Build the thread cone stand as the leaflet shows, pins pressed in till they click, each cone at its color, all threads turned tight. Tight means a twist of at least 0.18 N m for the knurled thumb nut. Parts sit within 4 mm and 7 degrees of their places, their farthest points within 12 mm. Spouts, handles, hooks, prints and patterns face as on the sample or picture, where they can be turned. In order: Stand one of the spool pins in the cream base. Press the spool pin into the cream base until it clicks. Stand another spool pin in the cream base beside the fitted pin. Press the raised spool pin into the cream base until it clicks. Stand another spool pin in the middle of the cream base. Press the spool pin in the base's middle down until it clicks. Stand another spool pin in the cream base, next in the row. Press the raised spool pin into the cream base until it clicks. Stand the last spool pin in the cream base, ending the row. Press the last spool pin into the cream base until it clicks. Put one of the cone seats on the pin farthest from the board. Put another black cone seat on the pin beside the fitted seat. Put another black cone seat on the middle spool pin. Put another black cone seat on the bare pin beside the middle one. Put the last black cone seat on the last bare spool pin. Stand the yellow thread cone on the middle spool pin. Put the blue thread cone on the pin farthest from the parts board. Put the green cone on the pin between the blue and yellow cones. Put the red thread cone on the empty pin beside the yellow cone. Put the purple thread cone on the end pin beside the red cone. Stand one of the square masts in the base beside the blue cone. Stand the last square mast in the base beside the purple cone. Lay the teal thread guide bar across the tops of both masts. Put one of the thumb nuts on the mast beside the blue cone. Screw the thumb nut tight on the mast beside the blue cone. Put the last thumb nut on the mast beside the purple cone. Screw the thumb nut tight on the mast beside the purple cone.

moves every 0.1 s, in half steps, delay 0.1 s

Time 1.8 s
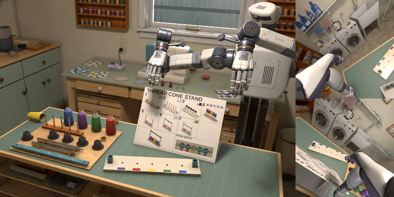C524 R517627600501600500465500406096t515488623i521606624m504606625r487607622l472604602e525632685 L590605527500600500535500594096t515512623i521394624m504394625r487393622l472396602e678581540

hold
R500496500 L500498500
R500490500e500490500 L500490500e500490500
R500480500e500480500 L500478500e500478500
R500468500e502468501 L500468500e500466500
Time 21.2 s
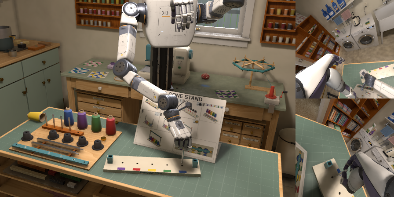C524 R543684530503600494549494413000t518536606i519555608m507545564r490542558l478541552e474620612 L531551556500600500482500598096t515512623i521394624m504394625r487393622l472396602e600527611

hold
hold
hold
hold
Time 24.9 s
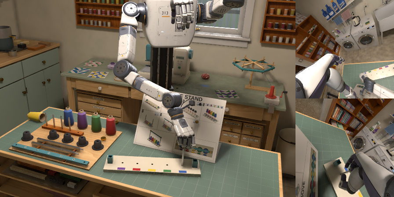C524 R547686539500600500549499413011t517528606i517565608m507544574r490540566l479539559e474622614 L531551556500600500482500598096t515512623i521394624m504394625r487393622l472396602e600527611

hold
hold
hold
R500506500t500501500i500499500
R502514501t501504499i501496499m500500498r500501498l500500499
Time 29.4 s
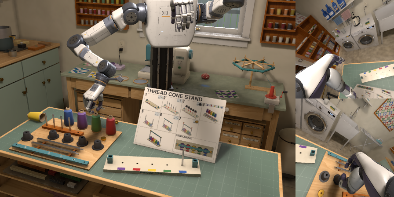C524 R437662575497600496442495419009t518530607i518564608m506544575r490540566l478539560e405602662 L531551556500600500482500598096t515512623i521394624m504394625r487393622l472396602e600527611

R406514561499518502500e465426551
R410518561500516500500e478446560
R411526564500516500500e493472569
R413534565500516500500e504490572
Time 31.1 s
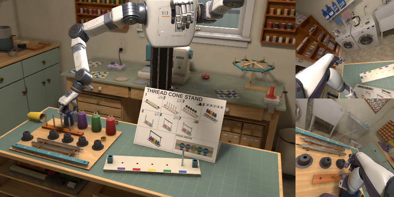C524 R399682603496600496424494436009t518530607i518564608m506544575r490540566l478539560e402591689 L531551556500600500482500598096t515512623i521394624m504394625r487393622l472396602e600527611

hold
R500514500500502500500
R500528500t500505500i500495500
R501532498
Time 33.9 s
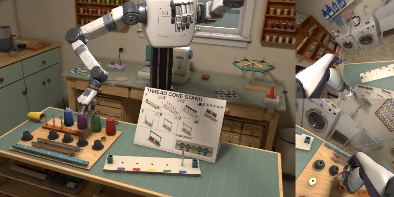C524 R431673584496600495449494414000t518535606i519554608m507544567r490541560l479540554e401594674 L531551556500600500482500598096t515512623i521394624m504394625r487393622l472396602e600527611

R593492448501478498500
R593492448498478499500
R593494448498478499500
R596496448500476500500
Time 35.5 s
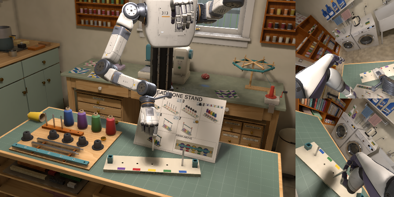C524 R512675539501600495516495401000t517536606i519554608m507544565r490542558l478541553e448625627 L531551556500600500482500598096t515512623i521394624m504394625r487393622l472396602e600527611

R566534464498478499500
R548536474498482499500
R526532486498488499500
R510526495500492500500
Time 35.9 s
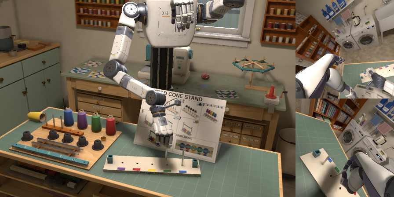C524 R525682531502600494531494405000t518536606i519554608m507545564r490543558l478541553e461624619 L531551556500600500482500598096t515512623i521394624m504394625r487393622l472396602e600527611

R501516498t500503499e502494494
Rt500502499i500497498m500499501r500499501
Rm500499502l501500501
Ri501497498m500499503r500499502
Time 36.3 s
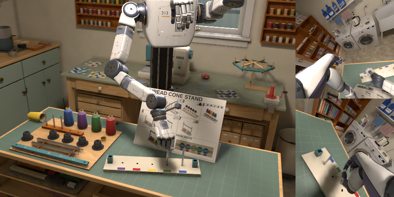C524 R526685531502600494533494406000t517535606i519554608m507544565r490542558l478541553e463623617 L531551556500600500482500598096t515512623i521394624m504394625r487393622l472396602e600527611

Rl501499502
hold
hold
R501502498
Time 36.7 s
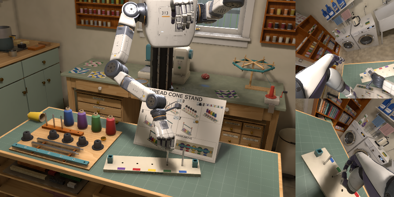C524 R526685531502600494533494406000t517535606i519554608m507544567r490541560l479540555e463623617 L531551556500600500482500598096t515512623i521394624m504394625r487393622l472396602e600527611

R501504498
R504506498
R504506498
R501506498
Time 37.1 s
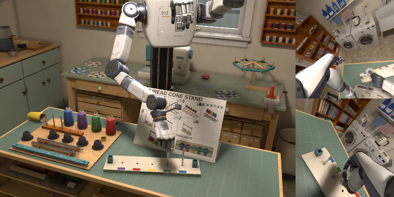C524 R526686531502600494533494406000t517535606i519554608m507544568r490541560l479540555e463623617 L531551556500600500482500598096t515512623i521394624m504394625r487393622l472396602e600527611

R500506500
R500506500
R500508500
hold
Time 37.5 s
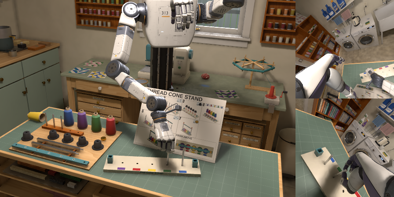C524 R526687530502600494533494406000t517535606i519554608m507544568r490541560l479540555e464623617 L531551556500600500482500598096t515512623i521394624m504394625r487393622l472396602e600527611

hold
hold
R500498500t501504499
R499490502i500497499l500500499
Rm500501499r500500499
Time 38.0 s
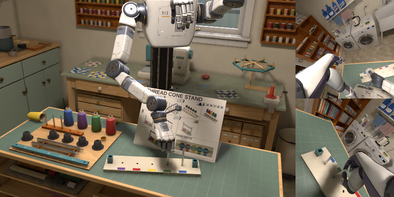C524 R527687530502600494533494406000t517535606i519554608m507544568r490541560l479540555e464623617 L531551556500600500482500598096t515512623i521394624m504394625r487393622l472396602e600527611

Rt501503499i500497499
Rm499500500r500501500l501500500
Rm500500501r500500501
hold
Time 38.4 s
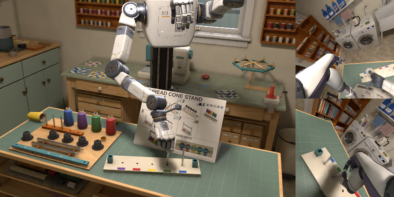C524 R526686531502600494533494406000t518535606i519554609m506544567r490541559l478540554e464623617 L531551556500600500482500598096t515512623i521394624m504394625r487393622l472396602e600527611

hold
R500500496
hold
R500500496
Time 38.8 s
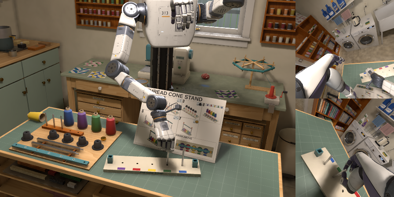C524 R526687530502600494533494406000t518535606i519554609m507544567r490541560l479540554e464623617 L531551556500600500482500598096t515512623i521394624m504394625r487393622l472396602e600527611

R501504498
R500506500
R500510500
hold
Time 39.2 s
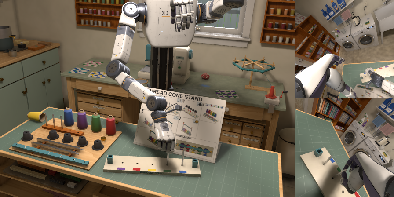C524 R526687530502600494533494406000t518535606i519554609m507544568r490541560l479540554e464623617 L531551556500600500482500598096t515512623i521394624m504394625r487393622l472396602e600527611

R500502500
hold
hold
R498502503i501496498
R496502507
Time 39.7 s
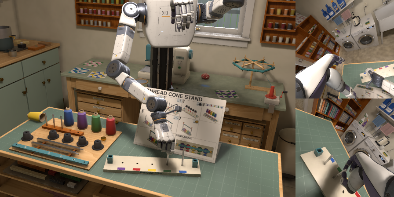C524 R526688530502600494533494406000t518535606i519554609m507544568r490541560l479540554e465623617 L531551556500600500482500598096t515512623i521394624m504394625r487393622l472396602e600527611

R496504507m500500499r500501499
R498508503
R499508502
R499508502i500497498
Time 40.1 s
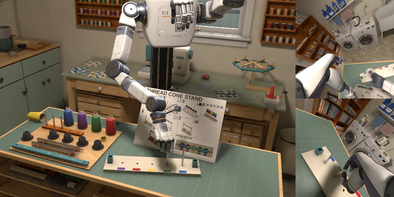C524 R526689531502600494533494406000t518535606i519554608m507544567r490542560l479540554e464624618 L531551556500600500482500598096t515512623i521394624m504394625r487393622l472396602e600527611

R500504500t500501500i500499500
R501498498t500499500i500501500
Rt500496501i500503500
Rt500495501i500505500
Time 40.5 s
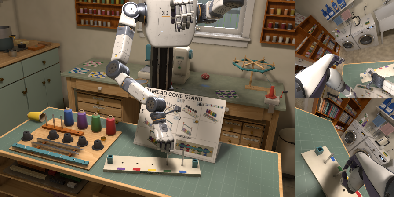C524 R526689531502600494533494406000t518535607i519554608m507544567r490542559l479540554e464624618 L531551556500600500482500598096t515512623i521394624m504394625r487393622l472396602e600527611

Rt500491500i499512500m500499504r500500502l500500502
R500496500t500496500i499509500m500499505r500500503l500499503
R502488504t500499499m500500505r500500503l500498503
R505482508504500500500m499500504l500499503
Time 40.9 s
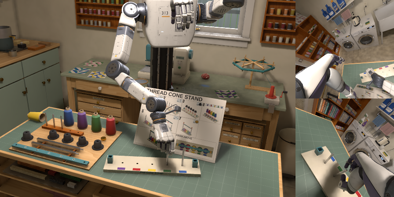C524 R526688531502600494533494406012t518527607i518565608m507543570r490542561l479540556e464624618 L531551556500600500482500598096t515512623i521394624m504394625r487393622l472396602e600527611

R516486520506500502500r500500502
R524494530506500502500
R527500536506500502500l501501501
R522500529r500499501
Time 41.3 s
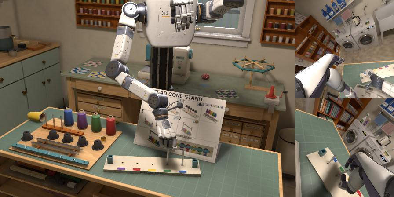C524 R529686535501600498533498406012t518528606i518566608m506543574r490542564l478539559e464624618 L531551556500600500482500598096t515512623i521394624m504394625r487393622l472396602e600527611

R514500516502498501500
R504500505r500499501
R497500501502500501500r500499501
hold
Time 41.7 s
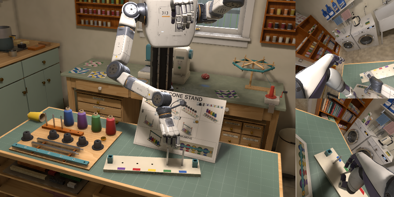C524 R532686539500600500534499406012t518528606i518566608m506543574r490541565l479539559e465625620 L531551556500600500482500598096t515512623i521394624m504394625r487393622l472396602e600527611

R500500500
hold
Ri500499500
R500506500t500503499i500497498m500500499r500500499
R500512500t500501500i500499500m500500501r500500501
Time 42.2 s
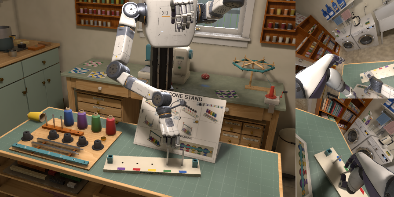C524 R532686539500600500534500406011t518528606i518565608m506543574r490540566l479539559e465625620 L531551556500600500482500598096t515512623i521394624m504394625r487393622l472396602e600527611

R499516502t500503499i500497499m501500500r500500499
R499516502t500504499i501496499m500500497r500500497l500500498
R499516502t500500501i499500500m500501500r500500501l500499500
R501514503i499502501r500500502l500500501
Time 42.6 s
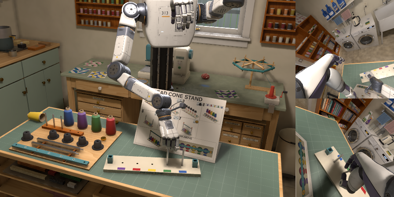C524 R532689539500600500534500406005t518532605i518562607m506543572r490540564l479539558e466626620 L531551556500600500482500598096t515512623i521394624m504394625r487393622l472396602e600527611

R500518504m500500502
R498522503
R497524505
R498524503
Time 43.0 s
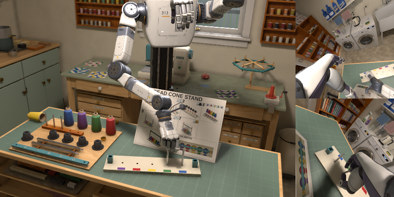C524 R532691539500600499534499406009t518530607i518564608m506543574r490540566l479539560e466626620 L531550556500600500482500598096t515512623i521394624m504394625r487393622l472396602e600527611

R497528505
R496532507
hold
R494532506r499500501
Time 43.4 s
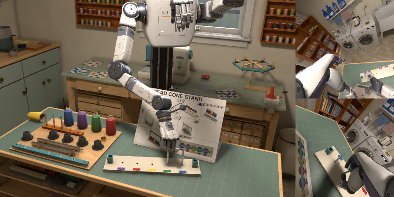C524 R532691539500600497534497406009t518530607i518564608m506543574r490540566l479539560e467626621 L531550557500600500482500598096t515512623i521394624m504394625r487393622l472396602e600527611

hold
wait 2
Rr500501500
R496530507
R497514505
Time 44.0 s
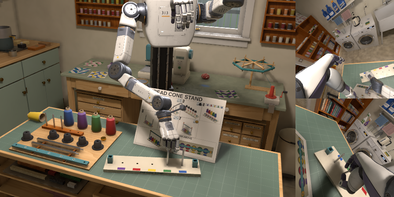C524 R532691539500600496534497406009t518530607i518564608m506543574r490540566l479539560e467626621 L531550557500600500482500598096t515512623i521394624m504394625r487393622l472396602e600527611

R497494501
R494470498506506499500
R490446501504512498500e477492495
R465436518501520498500
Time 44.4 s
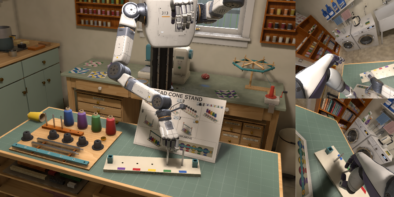C524 R531688539499600499532499405009t518530607i518564608m506543574r490541566l479539560e465626621 L531551555500600500482500598096t515512623i521394624m504394625r487393622l472396602e600527611

R437436531500530500500
R417448539500534500500
R409458541500534500500
R403466542499532502500
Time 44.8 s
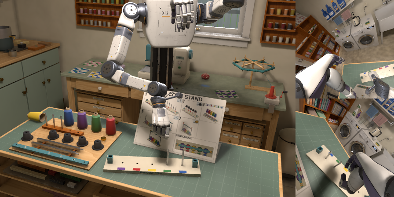C524 R520675545500600499513499401009t518530607i518564608m506543574r490541566l479539560e455627626 L531550556500600500482500598096t515512623i521394624m504394625r487393622l472396602e600527611

R403470542499532502500
R404474545502530501500e436490544
R403478547502530501500e435484546
R401480546499530502500e438484548
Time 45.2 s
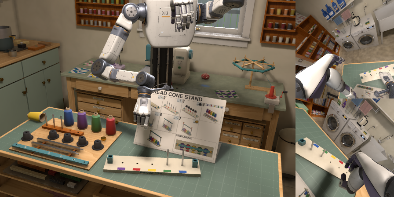C524 R499668554499600499490498401009t518530607i518564608m506543574r490541566l479539560e440626636 L531551556500600500482500598096t515512623i521394624m504394625r487393622l472396602e600527611

R401482546499530502500e440482549
R401484546499530502500e441476550
R402488544500530500500e444472550
R401488546502530501500e443468551
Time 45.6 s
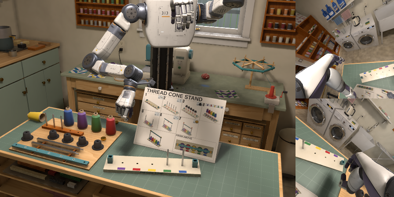C524 R478664564498600498468497405009t518530607i518564608m506543574r490541566l479539560e427622647 L531551556500600500482500598096t515512623i521394624m504394625r487393622l472396602e600527611

R404490545501530503500e446464551
R404492545499530502500
R401494546499530502500
R401496546500528500500
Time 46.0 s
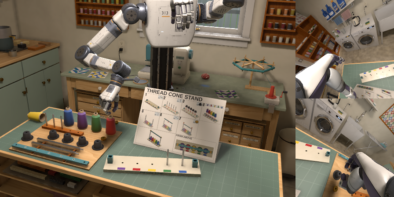C524 R457662574498600498447497415009t518530607i518564608m506543574r490541566l479539560e415614659 L531551556500600500482500598096t515512623i521394624m504394625r487393622l472396602e600527611

R401498546500528500500
R401500546501530503500
R402502544501530503500e471454548
R402506544499530502500e479460551
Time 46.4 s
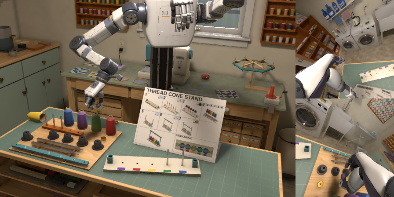C524 R436661584497600498430496429009t518530607i518564608m506543574r490541566l479539560e406604671 L531551556500600500482500598096t515512623i521394624m504394625r487393622l472396602e600527611

R401510546499532502500e488470555
R401516546499532502500e497482556
R404520545499532502500e503492550
R404526545499532502500e509500544
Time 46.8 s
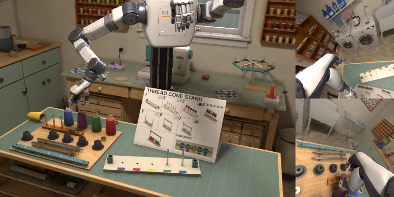C524 R414663594496600498416495447009t518530607i518564608m506543574r490541566l479539560e403597683 L531551556500600500482500598096t515512623i521394624m504394625r487393622l472396602e600526611

R408532543499532502500e512508536
R416544538499532502500e514516523
R429554533500530500500
R450554522500524500500
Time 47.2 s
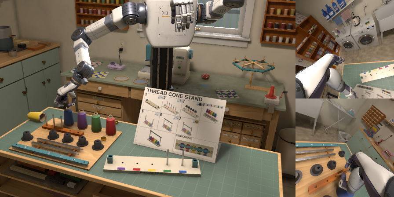C524 R395670604495600498405495468009t518530607i518564608m506543574r490541566l479539560e405598691 L531551556500600500482500598096t515512623i521394624m504394625r487393622l472396602e600527611

R472548513499518502500
R488538507501510503500
R496524502501506503500
R500512500
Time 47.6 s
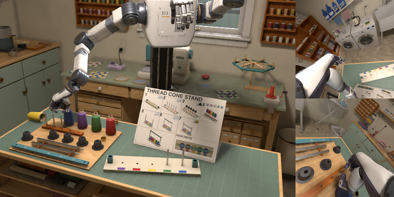C524 R387681607494600499402494482009t518530607i518564608m506543574r490541566l479539560e409604690 L531551556500600500482500598096t515512623i521394624m504394625r487393622l472396602e600527611

R500504500
hold
hold
hold
R501514498
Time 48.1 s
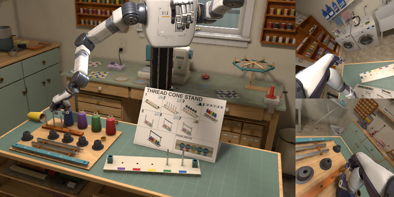C524 R387682607494600499402494483009t518530607i518564608m506543574r490541566l479539560e409605690 L531551556500600500482500598096t515512623i521394624m504394625r487393622l472396602e600527611

R500528496t500505500i501495500e505510489
R499534497
R500530500i501495500
R502518501i500495500
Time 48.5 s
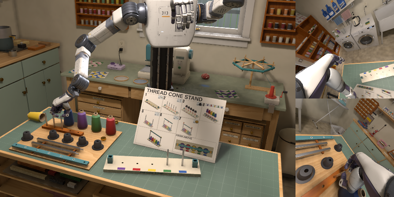C524 R387687607494600499402494483004t518533607i518561608m506543574r490541566l479539560e410607688 L531551556500600500482500598096t515512623i521394624m504394625r487393622l472396602e600527611

R500506500t499501500i500495500
Rt500502500i501495500
Rt500503499i501495499
Rt500500499i500498499
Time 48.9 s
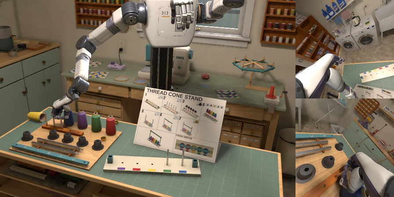C524 R387689607494600499402494483000t517535607i519555609m506543574r490541566l479539560e411608688 L531551556500600500482500598096t515512623i521394624m504394625r487393622l472396602e600527611

Rt500502498i500498498m500500497r500500497l500500498
hold
Rt501504498i501496498m500500497r500500497l501500497
Rm500500497r500500497
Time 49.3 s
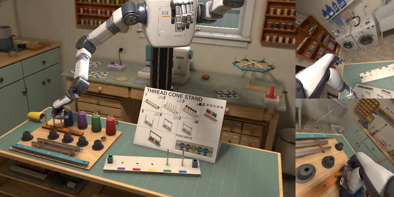C524 R387689607494600499402494483000t517535606i519554608m506543572r490541564l478540558e411608688 L531551556500600500482500598096t515512623i521394624m504394625r487393622l472396602e600527611

Rm500500497l501501498
Rt500503499i500497499l500500498
Rt500501500i500499500m500500501r500500501l500500501
Rt500499500i500501500m500500502
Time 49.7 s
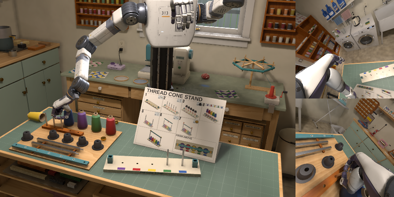C524 R387689607494600499402494483000t518535606i519554608m506543568r490541561l479540556e411608688 L531551556500600500482500598096t515512623i521394624m504394625r487393622l472396602e600527611

Rt500497500i500503500
Rt500495499i500505499
Rt500496500
Rt500501500i499505500m500500502r500500502l500499501
